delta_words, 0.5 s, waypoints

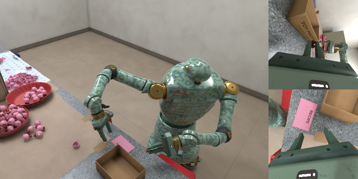R -122 874 784, 34 91 -23, -26 -14 -95, 70. L 109 853 672, -96 24 -17, -29 -88 39, 14. Camera 945, 2 58 81, 100 -3 0

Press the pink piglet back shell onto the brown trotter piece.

R left 184 down 10 near 18 tipaway 14 cw 19 tipleft 11 L right 0 close 14
